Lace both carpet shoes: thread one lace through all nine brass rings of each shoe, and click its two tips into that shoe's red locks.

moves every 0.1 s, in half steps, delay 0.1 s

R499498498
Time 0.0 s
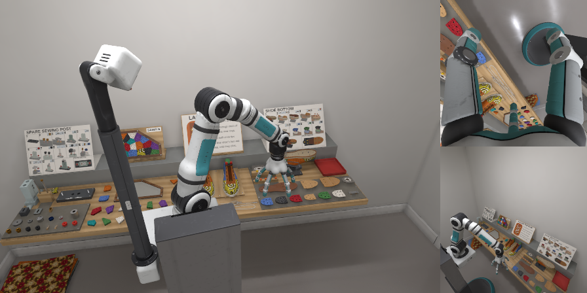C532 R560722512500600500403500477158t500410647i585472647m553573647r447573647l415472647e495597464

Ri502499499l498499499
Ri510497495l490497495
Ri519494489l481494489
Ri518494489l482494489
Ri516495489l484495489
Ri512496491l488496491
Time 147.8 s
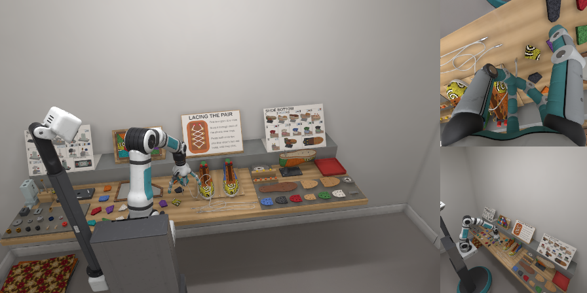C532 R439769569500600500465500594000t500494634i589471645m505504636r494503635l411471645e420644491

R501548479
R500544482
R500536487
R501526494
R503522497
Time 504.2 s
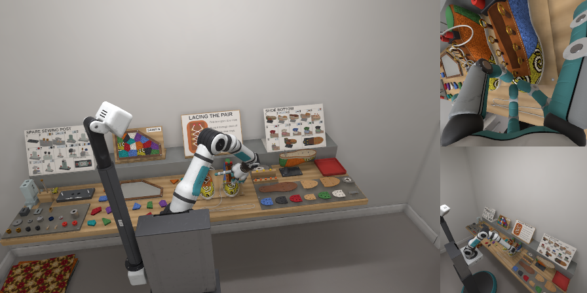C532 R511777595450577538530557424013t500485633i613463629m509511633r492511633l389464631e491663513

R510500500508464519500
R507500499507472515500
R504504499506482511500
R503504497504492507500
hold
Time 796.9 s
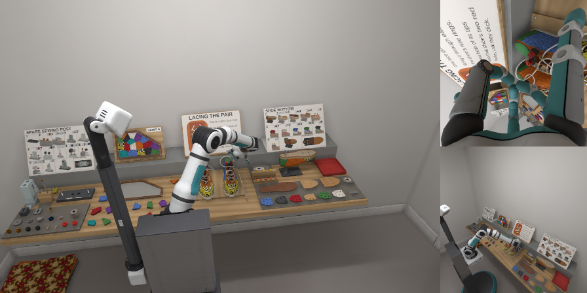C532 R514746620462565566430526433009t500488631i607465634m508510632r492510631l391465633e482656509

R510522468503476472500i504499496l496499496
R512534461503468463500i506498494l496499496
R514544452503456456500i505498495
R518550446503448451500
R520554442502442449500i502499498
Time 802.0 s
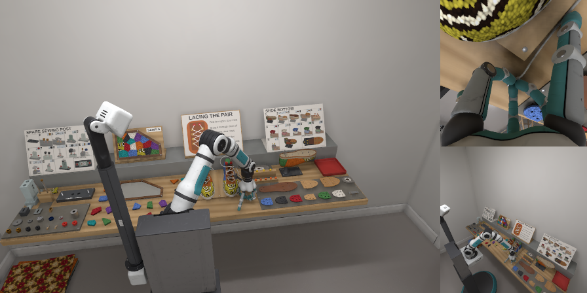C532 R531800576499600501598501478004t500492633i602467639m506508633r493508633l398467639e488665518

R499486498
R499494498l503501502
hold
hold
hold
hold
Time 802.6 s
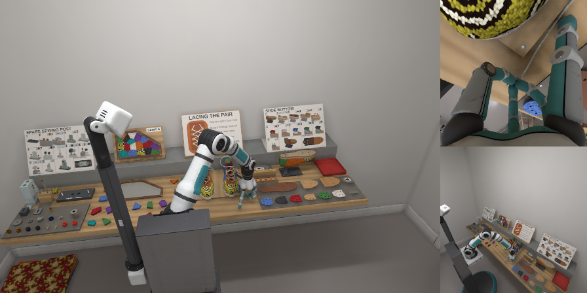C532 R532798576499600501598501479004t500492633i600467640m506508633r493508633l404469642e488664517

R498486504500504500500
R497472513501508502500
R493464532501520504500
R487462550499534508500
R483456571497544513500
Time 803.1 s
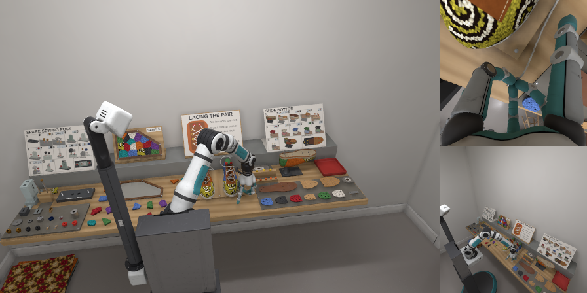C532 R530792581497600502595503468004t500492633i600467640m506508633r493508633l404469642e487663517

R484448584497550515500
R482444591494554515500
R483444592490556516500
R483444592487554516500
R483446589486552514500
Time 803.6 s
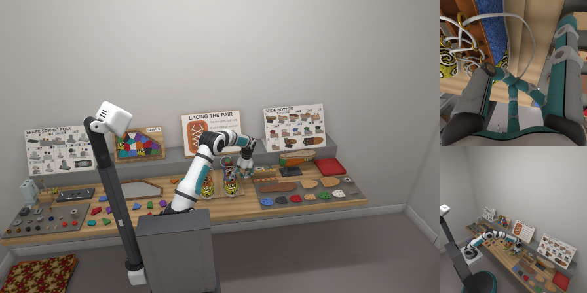C532 R525777607483598499564510424004t500492632i600467640m506508633r493508633l404469642e487674528

R477450592489556512500
R472454591492564509500
R463460590496572508500
R459466588499576508500
R460472580499570508500
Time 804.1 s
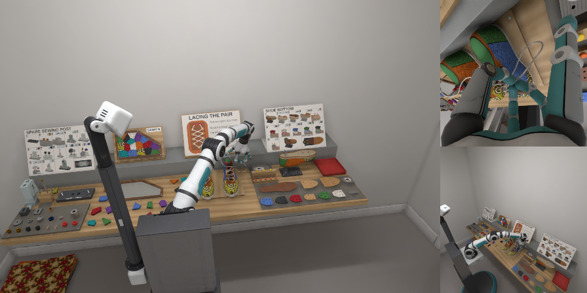C532 R517766632474596505507508401004t500492632i600467640m506508633r493508633l406471644e487689539

R462478567499560508500l499498499
R462488555501544507500l494493496
R459500544502528506500l489488494
R458516534502516506500l482482492
R455528527499508506500
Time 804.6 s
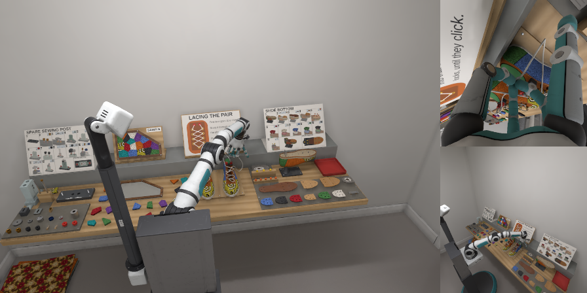C532 R509765645472595514474506404004t500492632i600467640m506508633r493508633l422479651e484697544

R466538510497504503500
R478532495
R482520491
R484512493m497497497r503497498
R489506496t500501499m499499499r501499499
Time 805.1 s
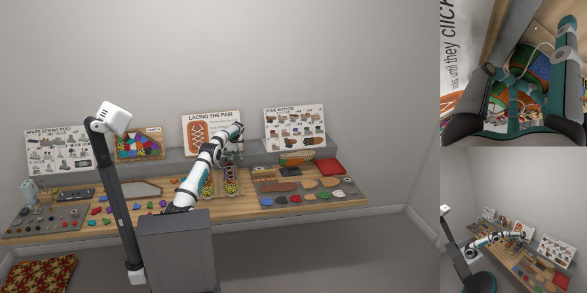C532 R502773646471595513472505404004t500492632i600467640m506508633r493508633l411471645e482697545

Rt500499500m500501500r500501500l501500500
hold
Rt500499500m501501500r499501500
Rt500498500m501501500
Rt500496500i504499497m502502500r498503500l492498496
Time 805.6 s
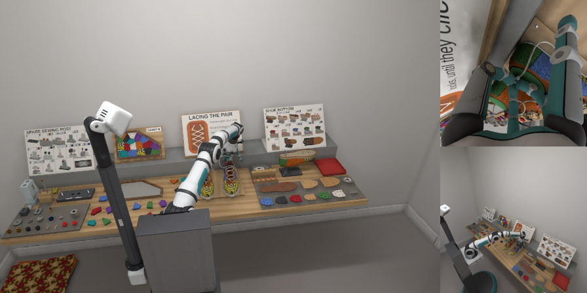C532 R501774646471595513472505404007t500490633i600467640m508509634r492509633l412471645e482696545

R499498498t500495500i507498495m501502499l485496492
Rr500502499l486496492
Ri506498495r500501500l485495490
Rl491497494
R502488496l494498495
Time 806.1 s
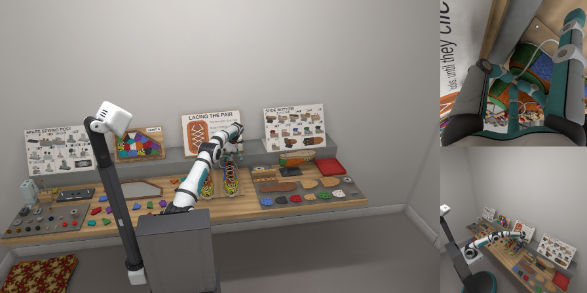C532 R501774646471595513472505404013t500485633i608465634m508511633r491512633l392465633e482696545

R505476493i504499497m500501500
R505468493l498499498
R503466495502496499500
R500476497l496499497
Ri501499499l496499496
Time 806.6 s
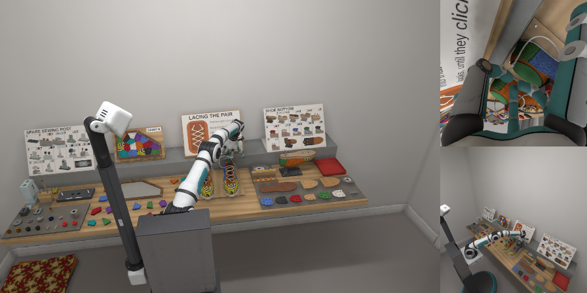C532 R503767646471595513474506404013t500485633i611464631m508512633r491512633l390464632e482694544

Ri501499499l498499498
Ri501499499l498499498
hold
hold
hold
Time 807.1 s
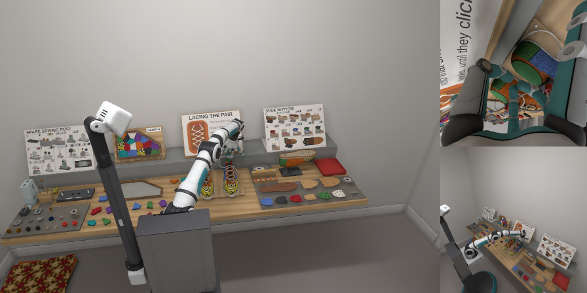C532 R502767646471595513474505404013t500485633i612463630m508512633r491512633l388463630e482694544

R500496497500498500500
R501494494506488498500
R499490493512474495500
R500486490516458492500
R500488487519444489500
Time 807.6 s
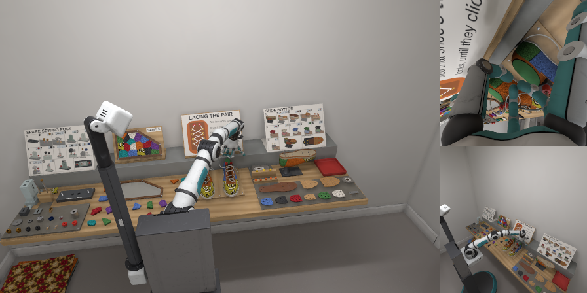C532 R503766645471595514488511401013t500485633i612463630m508512633r491512633l388463630e482692543

R501486486525432487500
R500484484528424484500
R502482483530418480500
R502484483530416480500
R501488486529416481500
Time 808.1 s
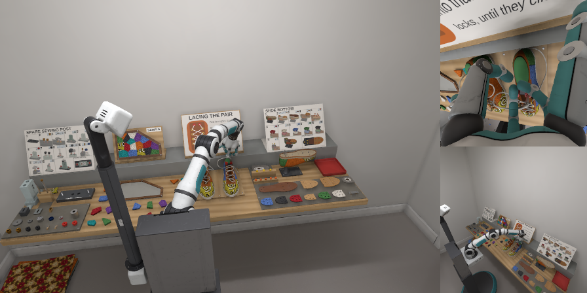C532 R503762642475595520561532427013t500485633i612463630m508512633r491512633l388463629e480681537

R501490489524416482500
R499494493523416484500
R500496497521414485500
R500498497523414486500
R500498497521416488500
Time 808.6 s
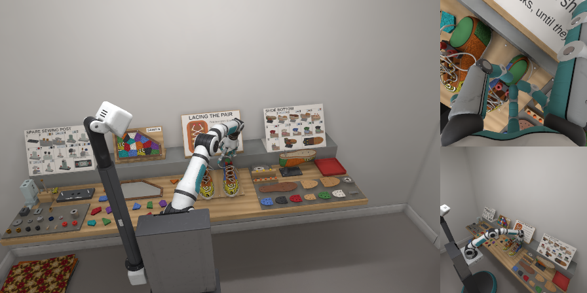C532 R503761640473594520596528500013t500485633i612463630m508512633r491512633l388463629e480680537

R500498497523416486500
R502500499523414486500
R503502503524416488500
R505506506524416488500
R506510511523416486500
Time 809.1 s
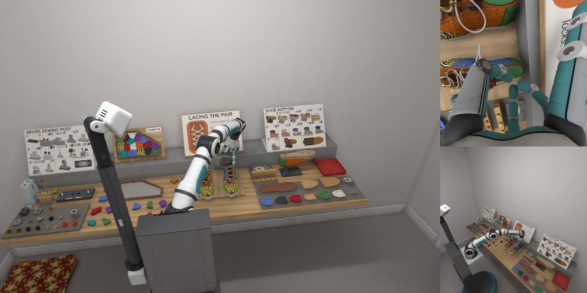C532 R504762641470594517574511567013t500485633i612463630m508512633r491512633l388463629e482683538

R506510513524418485500
R506512513523426486500
R506510511519434489500
R505508509515448493500
R504508507511462494500
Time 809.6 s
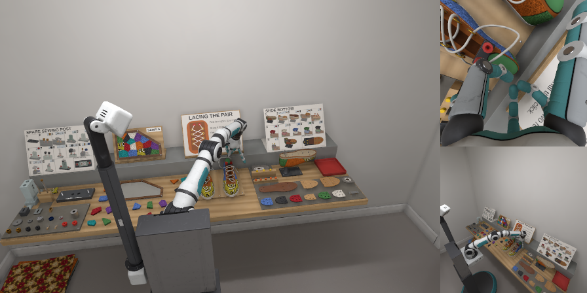C532 R506765645470594515514489598013t500485633i612463630m508512633r491512633l388463629e483692542

R503512503507476496500
R499512498504488499500
R500506497
R499500498502500499500
hold
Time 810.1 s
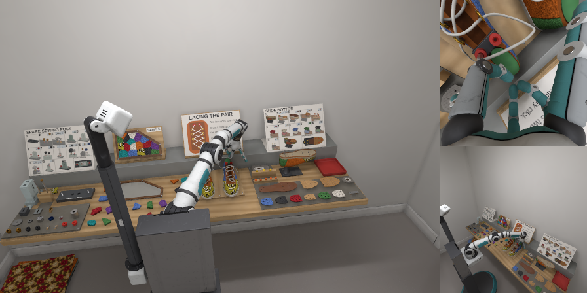C532 R507768646470594514498484599013t500485633i612463630m508512633r491512633l388463629e484696544

hold
hold
hold
R501488494
R505478491
R516478484499502498500
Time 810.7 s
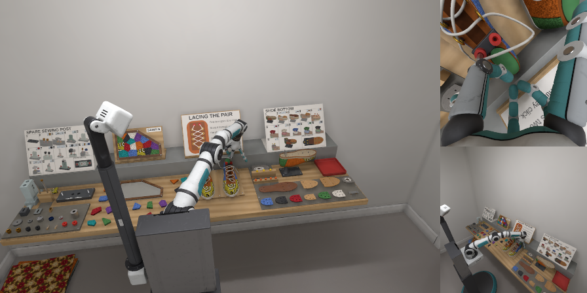C532 R507767645470594515498484599013t500485633i612463630m508512633r491512633l388463629e484695543

R526486475499504496500
R534492466501508492500
R538496461502514490500
R535498463502516490500
R527500473502516490500
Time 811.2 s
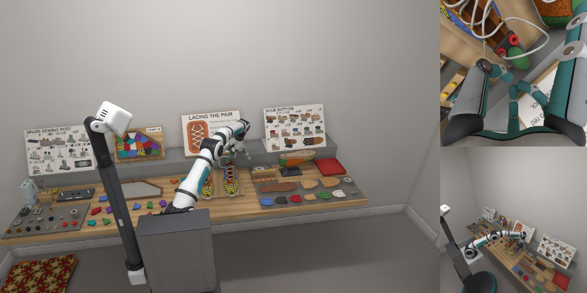C532 R515765638476596517506484598013t500485633i612463630m508512633r491512633l388463629e485684537

R521500478501516489500
R521500475501516489500
R529498469500522487500
R536500462496526485500
R536502462490524488500
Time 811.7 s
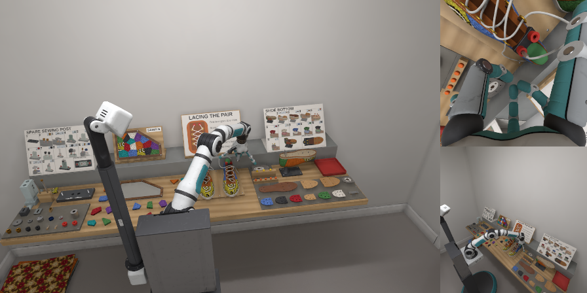C532 R522765632488597521519482597013t500485633i612463630m508512633r491512633l388463629e484676532

R531504469487520490500
R520504481489514493500
R508508488
R502506493499502498500
hold
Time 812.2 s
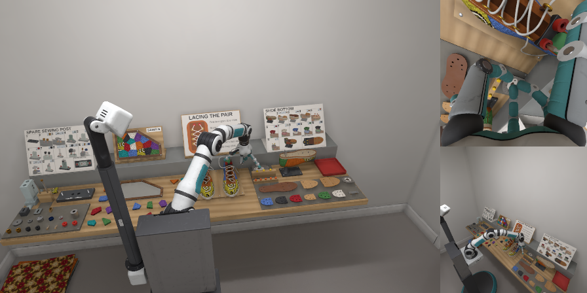C532 R529768625498599514532488594013t500485633i612463630m508512633r491512633l388463629e484675531

hold
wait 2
R512492498502498496500
R526488497502496493500
R543482498505496488500
R554478499507494484500
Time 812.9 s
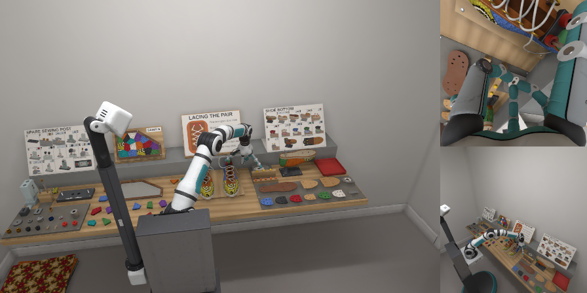C532 R533766625502599515530485594013t500485633i612463630m508512633r491512633l388463629e485674530

R554476502509492482500
R547478510509490480500
R527480527511486475500
R512484542513482469500
R498486554515482462500
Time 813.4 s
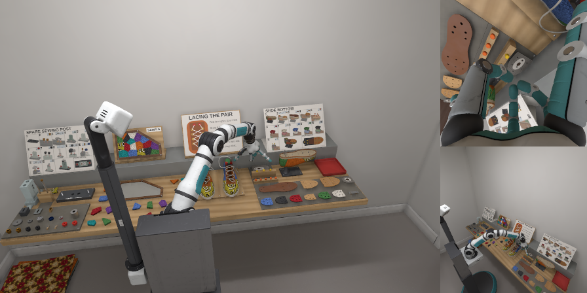C532 R545761630518595525517472595014t500485633i612463630m508512633r491512633l388463629e484673529

R492492556515482462500
R487508550513484466500
R485526538510488474500
R480542527507492484500
R482550515507496489500
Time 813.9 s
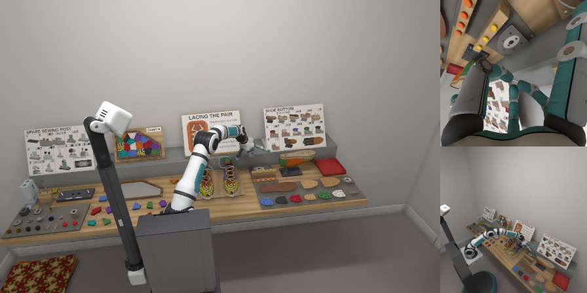C532 R544763643540583538494461592014t500485633i612463630m508512633r491512633l388463629e479675533

R487546506505498493500
R493538501502498496500
R497532500
R499530498
R499530498
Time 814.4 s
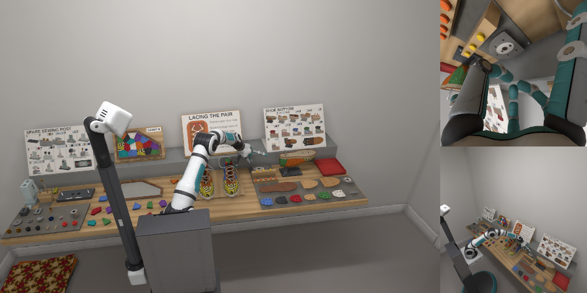C532 R542775645543581541490460591014t500485633i612463630m508512633r491512633l388463629e479678536

R499530496
R499530496
R500528497
R505520496496500498500
R509510495492498494500
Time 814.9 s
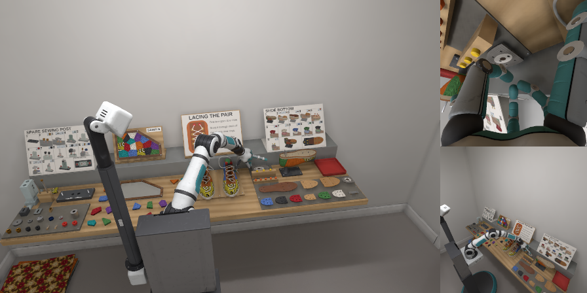C532 R542783645543581541490460591014t500485633i612463630m508512633r491512633l388463629e480682538

R519502492485496489500
R527496488481494487500
R530496480483494488500
R530500473485496492500
R526504466491498495500
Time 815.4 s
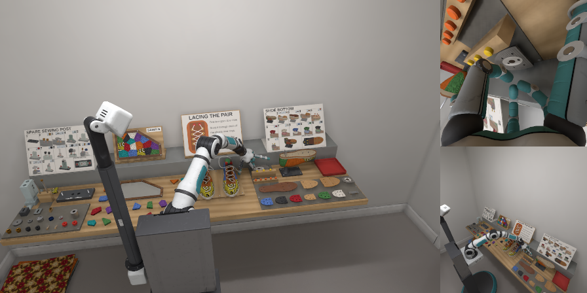C532 R548784642549581531483474595014t500485633i612463630m508512633r491512633l388463629e482685540

R522506464
R518506465
R515506472
R510502481
Ri498497501
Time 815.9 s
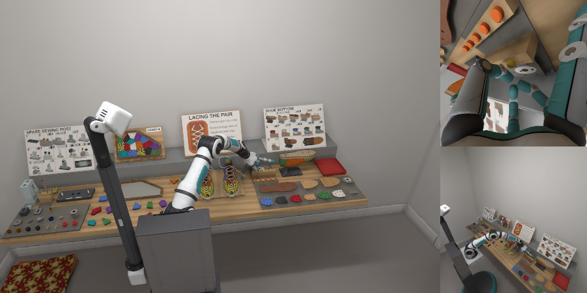C532 R553786634550582529483477596014t500485633i615465628m508512633r491512633l388463629e484682537

Ri498497501
Ri497497501
hold
hold
hold
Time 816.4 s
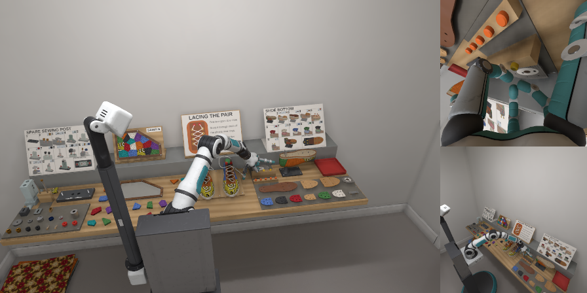C532 R553786634550582529483477596014t500485633i613464629m508512633r491512633l388463629e484682537

R497498503i498498501
R491498508
R486496511
R486494511i499500501
R488488510i500501500
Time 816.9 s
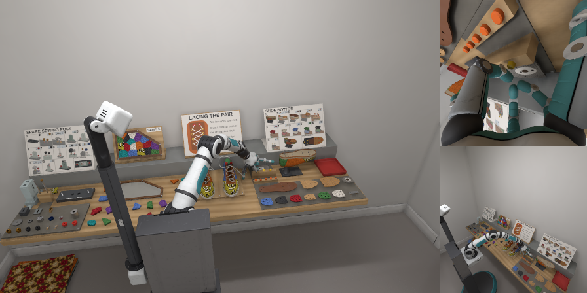C532 R552786635550582529482477596014t500485633i612462629m508512633r491512633l388463629e483683538

R491478508i501501500
R494468505i501501500
R496464501i501501500
R497460500
R499456498
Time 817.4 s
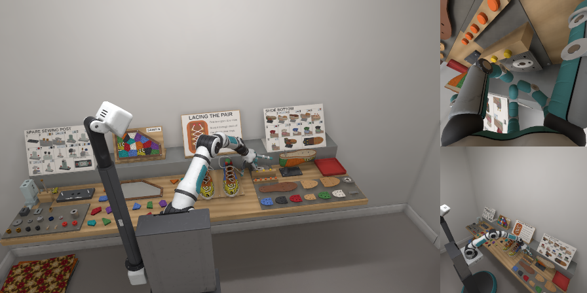C532 R550780637550582529482477596014t500485633i613463629m508512633r491512633l388463629e481680537

R503448497499498506500
R506442492500496513500
R506440482500496518500
R499450470499496521500
R489462455500494526500
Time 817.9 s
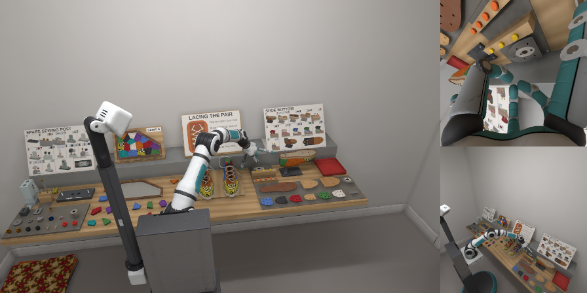C532 R551767636543585530482476595014t500485633i613463629m508512633r491512633l388463629e482675532

R479474437503494532500
R472482419504494536500
R469486409503492539500
R466486406503492541500
R467486410503492541500
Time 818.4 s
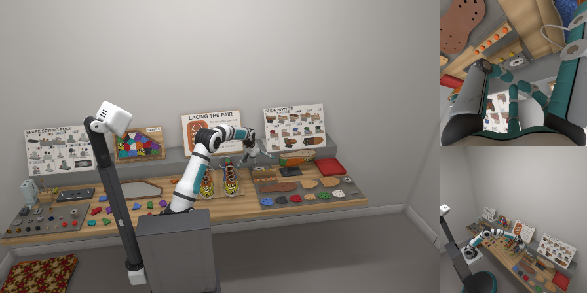C532 R544761619515593534484469594014t500485633i613463629m508512633r491512633l388463629e483663519

R471488421501494536500
R476492434500494528500
R482494450501494523500
R486496465500496516500
R492498481499498508500
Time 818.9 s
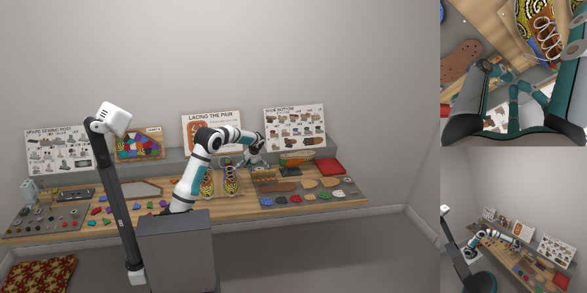C532 R537758600486592536489462592014t500485633i613463629m508512633r491512633l388463629e485656508

R496498493
hold
hold
hold
R497500500495510504500t500497500m502503500r498503500
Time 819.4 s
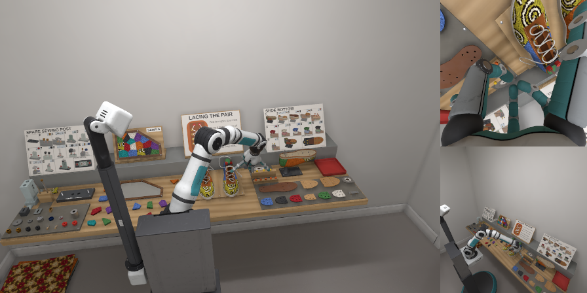C532 R536758598482592536489462592014t500485633i613463629m508512633r491512633l388463629e485656507

R494502505492522509500t500493500m504506500r496506500
R489506509489538515500t500491500m505507500r495507500
R486508511484550521500t500494500
R484510516478564526500
R483514520475576529500
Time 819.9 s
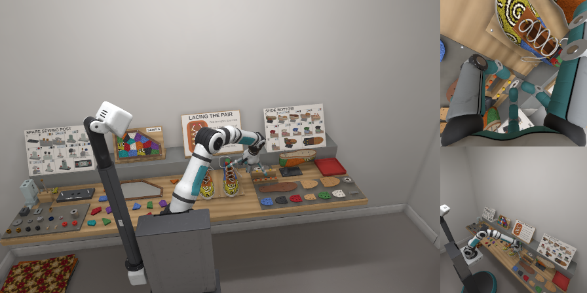C532 R533760601481593531524474593030t500476633i613463629m513519632r486519633l388463629e486658510

R481514521472582529500
R478514521469584528500
R478514521468586527500
R481514521469586526500
R479514522469586523500
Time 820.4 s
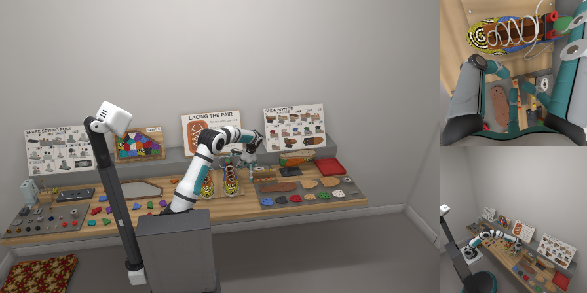C532 R528765607476595521589513543032t500476633i613463629m514519633r486519633l388463629e487665519

R481514521468586521500
R479516522464586519500
R479516522464586519500
R479516522464588517500
R481514521465586514500
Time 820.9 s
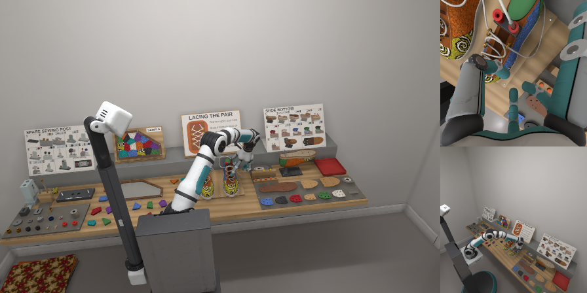C532 R523769613471595512590531468032t500476633i613463629m514519633r486519633l388463629e488672525

R481512518465582511500
R483512517466576510500
R484510516472562507500
R487510513478548505500
R492516506485532507500
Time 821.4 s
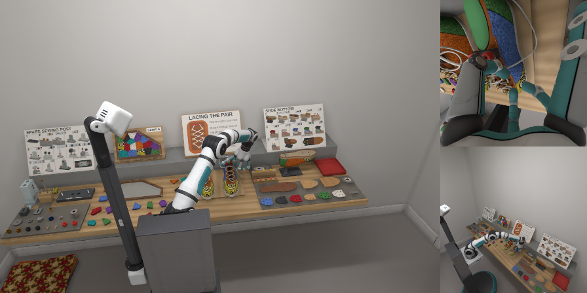C532 R518773618467594503541517411032t500476633i613463629m514519633r486519633l388463629e489681533

R496526501491518508500
R496532498496508508500
R494532499
R494526499
R493516498
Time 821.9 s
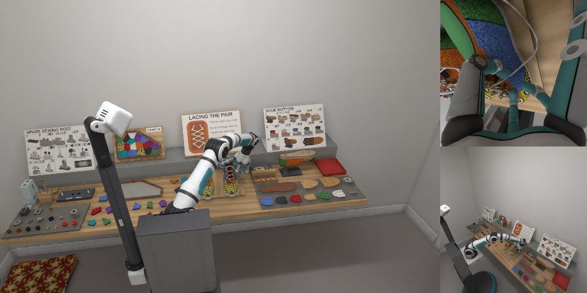C532 R517781619463593502532515407032t500476633i613463629m514519633r486519633l388463629e491687535

R495512497
R495510497
R496506498
hold
hold
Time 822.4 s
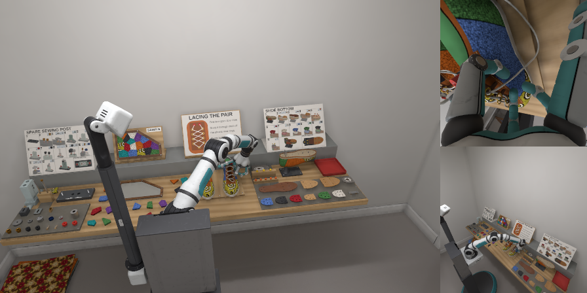C532 R516784619463593502533515407032t500476633i613463629m514519633r486519633l388463629e491688536

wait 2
Rt500504500m498497500r502497500
Rt500505500m497496500r503496500
Rt500505500m497496500r503496500
Rt500505500m497496500r503496500
Rt500505500m497496500r503496500
Rt500505500m497496500r503496500
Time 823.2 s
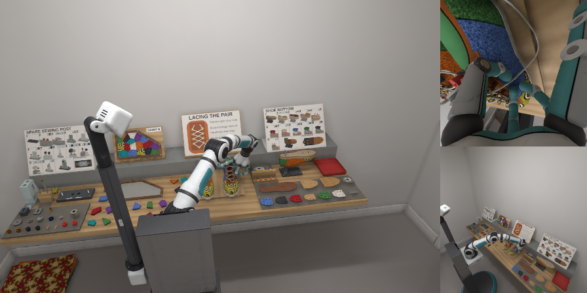C532 R516784619463593502533515407019t500483633i613463629m510515633r490515633l388463629e491688536

Rt500505500m497496500r503496500
Rt500505500m497495500r503496500
Rt500505500m497495500r503495500
Rt500505500m497495500r503495500
Rt500505500m496495500r504495500
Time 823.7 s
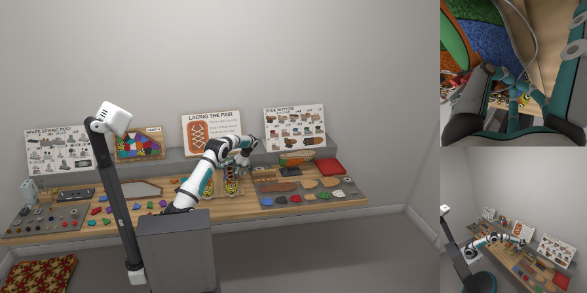C532 R516784619463593502533515407005t500491633i613463629m507508634r493509633l388463629e491688536

Rt500505500m495495501r505494501
Rt500506499m494494500r505494500
Rt500502498m493494498r506494498
Rt500504496m495496496r504497497
Rt500507493i497501503m493494494r505495495l502501502
Rt500511491i494502505m492493492r507494493l505502505
